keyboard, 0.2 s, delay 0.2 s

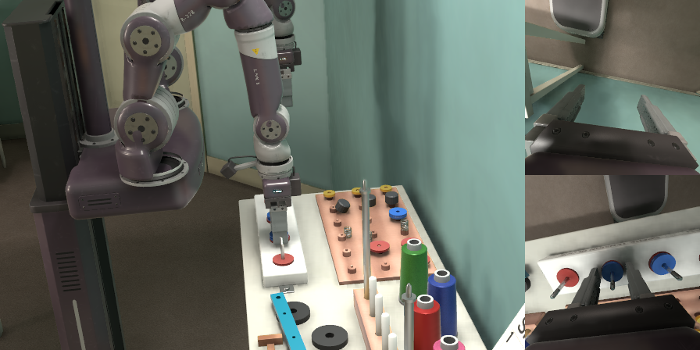R -23 748 1405, 0 100 0, -6 0 100, 46. L 6 655 1943, 0 100 0, -8 0 100, 94. Base. Camera 776, -3 41 91, 100 7 0

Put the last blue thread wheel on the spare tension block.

R> d5 r13 w2
